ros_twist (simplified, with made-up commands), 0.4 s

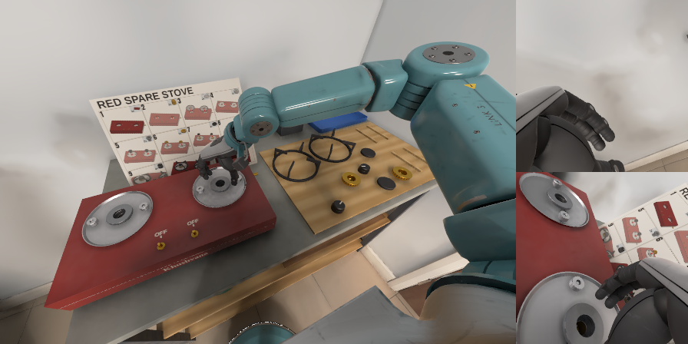R 509 -60 932, -1 0 -100, 70 72 -1, 66, tips 15 7 124, 24 88 125, 7 88 125. L 544 522 1007, 0 0 -100, -95 -31 0, 22, tips 15 -28 124, 23 -65 125, 7 -65 125. Base. Head -23 46. Camera 178 -31 1278, 64 -27 -72, -39 -92 0

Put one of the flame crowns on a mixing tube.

right_twist: {linear: {x: -0.041, y: -0.178, z: 0.030}, angular: {x: 0.00, y: 0.00, z: 0.00}}
right_gripper: {position: 0.066}
right_thumb: {thumb_x: 0.000, thumb_y: 0.000, thumb_z: 0.000}
right_index: {index_x: -0.003, index_y: -0.001, index_z: 0.000}
right_middle: {middle_x: 0.000, middle_y: 0.000, middle_z: 0.000}
left_twist: {linear: {x: 0.000, y: 0.000, z: 0.000}, angular: {x: 0.00, y: 0.00, z: 0.00}}
left_gripper: {position: 0.022}
left_thumb: {thumb_x: 0.000, thumb_y: 0.000, thumb_z: 0.000}
left_index: {index_x: 0.000, index_y: 0.000, index_z: 0.000}
left_middle: {middle_x: 0.000, middle_y: 0.000, middle_z: 0.000}
cmd_vel: {linear: {x: 0.000, y: 0.000}, angular: {z: 0.000}}
head: {pan: 0.00, tilt: 0.00}
